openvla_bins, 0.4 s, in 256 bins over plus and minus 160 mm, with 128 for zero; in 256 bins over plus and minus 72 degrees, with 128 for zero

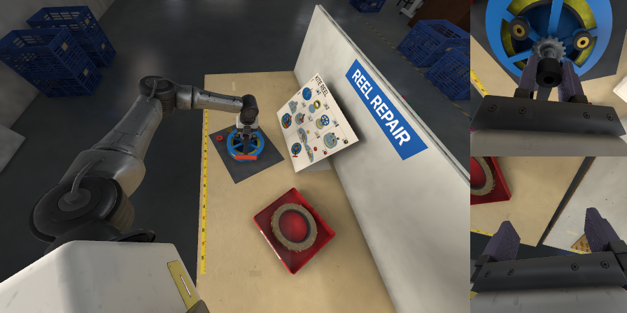R 398 352 236, 0 49 87, 61 69 -39, 94. L 55 -113 780, 0 49 87, 100 3 -2, 31. Head 52 60. Camera 740, 0 -49 -87

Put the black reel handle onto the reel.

128 128 128 128 128 128 255 128 132 134 128 128 128 1 128 128
